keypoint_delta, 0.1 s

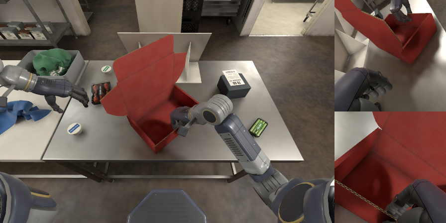R 44 544 288, -2 99 -11, -67 7 74, 0, tips 14 39 125, 20 52 125, 4 53 124, -13 52 122, -28 51 109. L -357 450 334, 1 100 0, -94 1 -34, 75, tips 15 -2 124, 21 -92 125, 4 -92 125, -13 -92 121, -27 -90 109. Base. Head 0 55. Camera 604, 0 82 57, 100 0 0

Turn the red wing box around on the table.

R489500494493501499498501503t502518494i500492497m500499500r500498499l500499500 L500500500496500499504500502t500500500i500500500m500500500r500500501l499497499 B500500500
